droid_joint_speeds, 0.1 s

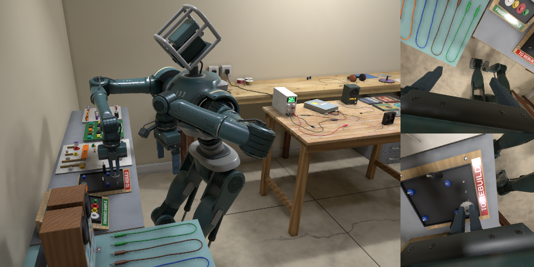R joints 93 18 -105 104 -90 77 11, 392 -18 65, 0 -1 -100, -97 26 0, 11. L joints 124 79 -100 136 -68 101 -121, 284 289 232, -1 0 -100, 0 -100 0, 110. Torso joints 378. Base. Camera 647 1144 755, -45 -79 -41, -87 49 0

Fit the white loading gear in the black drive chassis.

[-0.10, -0.14, -0.05, -0.14, -0.08, -0.06, 0.03, 0.92, 0.00, -0.01, 0.00, 0.00, 0.00, 0.00, 0.01, 0.00, 0.000, 0.000, 0.000, 0.00]
